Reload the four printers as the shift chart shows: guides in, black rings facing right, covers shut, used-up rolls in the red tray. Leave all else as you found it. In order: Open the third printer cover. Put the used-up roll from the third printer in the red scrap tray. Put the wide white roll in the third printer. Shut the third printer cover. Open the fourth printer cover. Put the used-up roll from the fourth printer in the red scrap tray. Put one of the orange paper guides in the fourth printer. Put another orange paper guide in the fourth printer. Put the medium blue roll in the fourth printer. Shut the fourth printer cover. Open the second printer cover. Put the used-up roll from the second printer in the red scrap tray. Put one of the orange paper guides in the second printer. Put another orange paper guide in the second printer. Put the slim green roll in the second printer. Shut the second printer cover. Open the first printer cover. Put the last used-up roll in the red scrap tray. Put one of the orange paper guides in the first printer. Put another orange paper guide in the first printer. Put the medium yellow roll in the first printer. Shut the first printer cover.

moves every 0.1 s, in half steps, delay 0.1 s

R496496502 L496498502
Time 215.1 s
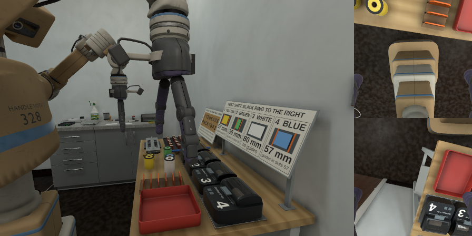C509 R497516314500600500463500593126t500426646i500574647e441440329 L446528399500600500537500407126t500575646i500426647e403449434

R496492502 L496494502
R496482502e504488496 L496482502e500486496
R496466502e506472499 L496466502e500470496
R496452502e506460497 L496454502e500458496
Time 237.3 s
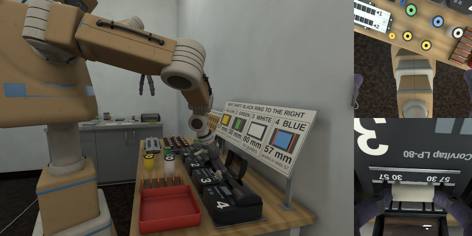C509 R542577395540591508481500598047t500468646i500531646e502482344 L462498446500600500554500416126t500575646i500426647e412419472

R496476500
R494452499t500511498i500484497
R487436491500500502500
R472436477499502506500t500510498i500485497
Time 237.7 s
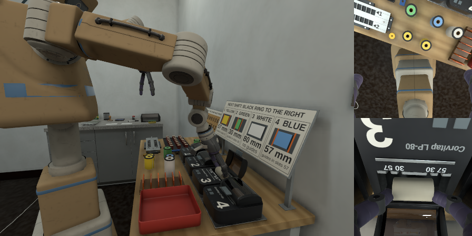C509 R541569394540591508481500598047t500468646i500531646e503478342 L462498446500600500554500416126t500575646i500426647e412419472

R447450450499502512500i500486497
R426474427496502516500t500509498e495480437
R411494414496502520500i500487497e490486430
R407508413496502522500e485492432
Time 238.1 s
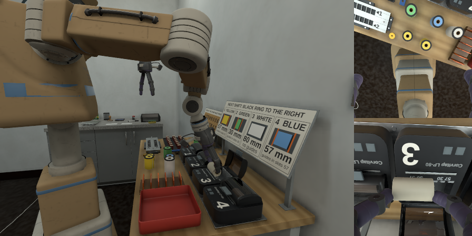C509 R528563381531595506482499598047t500468646i500531646e502473328 L462498446500600500554500416126t500575646i500426647e412419472

R407516413496502522500
R413518418496504520500
R429516434496502518500i500486497
R447510452496502514500
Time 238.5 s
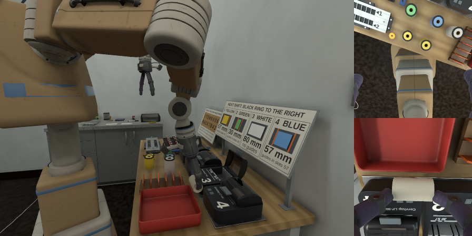C509 R511567364518598504484499599047t500468646i500532646e497474315 L462498446500600500554500416126t500575646i500426647e412419472

R470504477
R489500493498500504500
hold
hold
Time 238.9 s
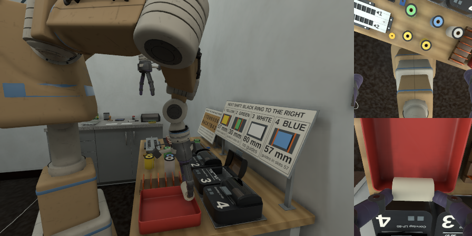C509 R507568361515599502484500599047t500468646i500532646e496474313 L462498446500600500554500416126t500575646i500426647e412419472

R494518501500498502500
R492540501500496502500
R494552499
R496550500t500507499i500489498
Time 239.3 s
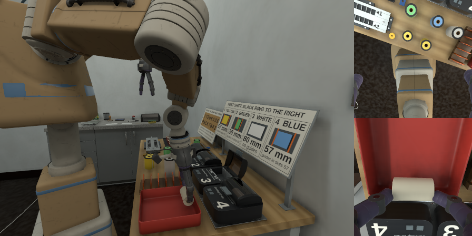C509 R507575361513599502482500598047t500468646i500532646e496477314 L462498446500600500554500416126t500575646i500426647e412419472

R496532502t500502500i500496500
R496512502t500499500i500501500
Rt500497500i500503500
R496500500t500496500i500505500
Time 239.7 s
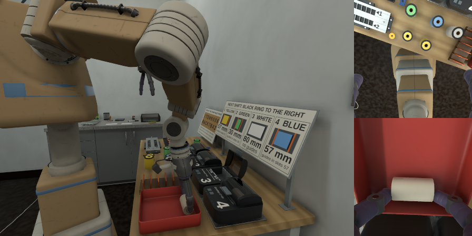C509 R506580361514599502482500598052t500465646i500534647e496480315 L462498446500600500554500416126t500575646i500426647e412419472

hold
hold
Ri500502500
Rt500499500
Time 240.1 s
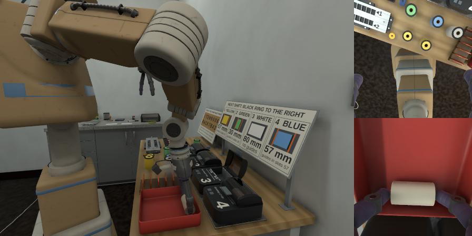C509 R506580361514599502482500598058t500462646i500537647e496480315 L462498446500600500554500416126t500575646i500426647e412419472

hold
hold
hold
hold
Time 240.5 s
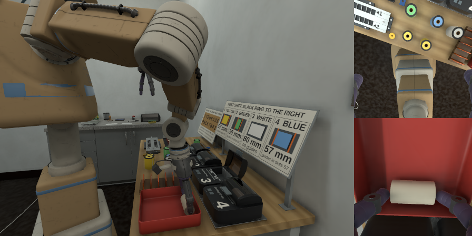C509 R506580361514599502482500598059t500462646i500538646e496480315 L462498446500600500554500416126t500575646i500426647e412419472

hold
hold
R498472500
R495448506502502502500t500501500i500499500
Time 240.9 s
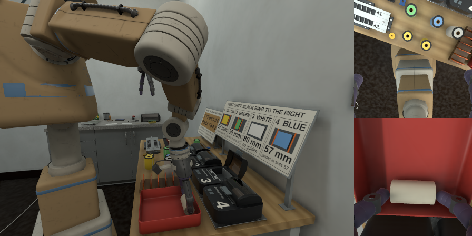C509 R506579361514599502482500598059t500462646i500538646e496479314 L462498446500600500554500416126t500575646i500426647e412419472

R489438531511516509500t500505499i500494499
R481444560522532519500t500503500i500497500
R474452588534554534500t500505499i500492499e505484507
R470462603541570549500t500499500i500501500
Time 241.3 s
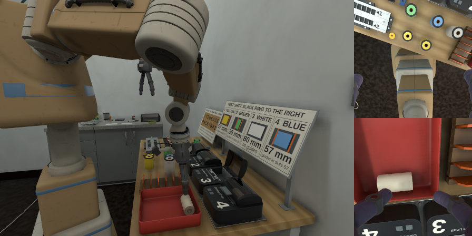C509 R503568373502599516505484599052t500465646i500534646e497475314 L462498446500600500554500416126t500575646i500426647e412419472

R470474609542576559500t500499500
R469482613539576567500i500503501
R469490613534572574500
R467496613530566578500
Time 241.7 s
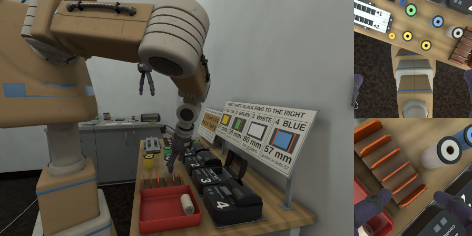C509 R497564393479588543558476578054t500465646i500535646e497478315 L462498446500600500554500416126t500575646i500426647e412419472

R474500594521550565500
R478502572515536550500
R485502541509520529500
R492500515
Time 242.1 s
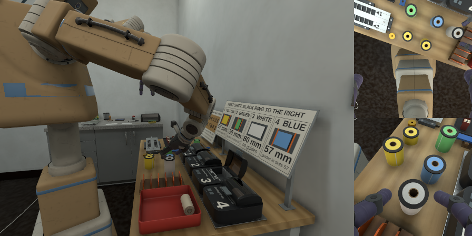C509 R492564412462567563586500552054t500464646i500535647e496489323 L462498446500600500554500416126t500575646i500426647e412419472

hold
hold
hold
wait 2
R498500500
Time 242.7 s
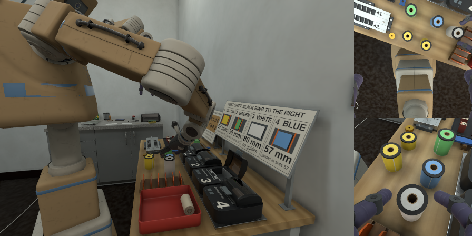C509 R492564412462567564586500551054t500464646i500535647e496490323 L462498446500600500554500416126t500575646i500426647e412419472

hold
hold
hold
R496522502
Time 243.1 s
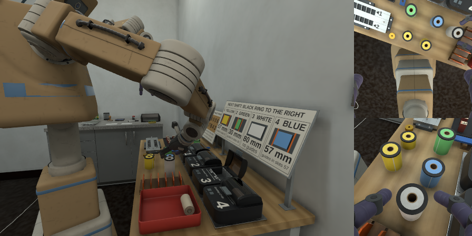C509 R492564412462567564586500551054t500464646i500535647e496490323 L462498446500600500554500416126t500575646i500426647e412419472

R496548500500500498500
R498560500
R498556500t500506500i500494500
R496538500t500512500i500488500
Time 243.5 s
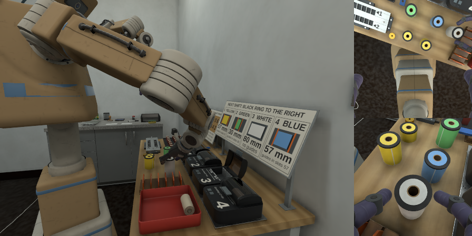C509 R492574412462567564586500551054t500465646i500535647e495495327 L462498446500600500554500416126t500575646i500426647e412419472

R496516500t500505501i500495500
Rt500503499i500494498
Rt500506498i500489497
Rt500510497i500484495
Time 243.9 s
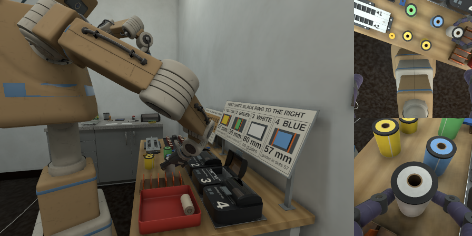C509 R492578412462567564586500551041t500471646i500528646e494497328 L462498446500600500554500416126t500575646i500426647e412419472

Ri500485496
R498494500t500511497i500484496
R500480498e508484499
R504462498502498496500
R515454494508488485500
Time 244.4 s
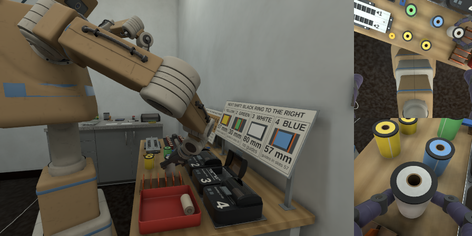C509 R493575412463567564586499552040t500471646i500528646e495494327 L462498446500600500554500416126t500575646i500426647e412419472

R527452489513476469500
R534456486521464452500
R536460486527452439500
R538466482528444429500
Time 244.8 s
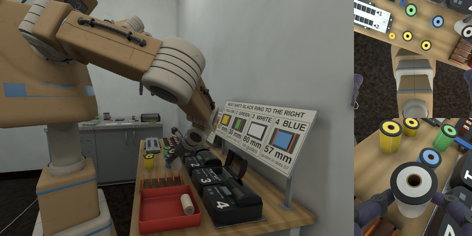C509 R499567410468569565570471565040t500471646i500528646e497489323 L462498446500600500554500416126t500575646i500426647e412419472

R540468484526440424500
R542472483525438420500
R544476481525436418500
R544482481521436422500
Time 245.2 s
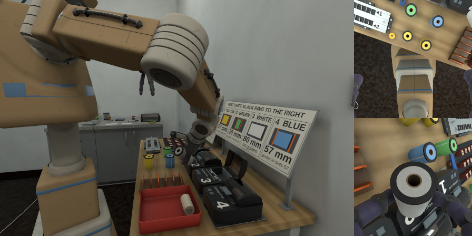C509 R509561406479571567502432573040t500471646i500528646e497481318 L462498446500600500554500416126t500575646i500426647e412419472

R546486481519436420500e503476494
R548488481517436419500e504476496
R546492481513436419500
R546498481509436417500
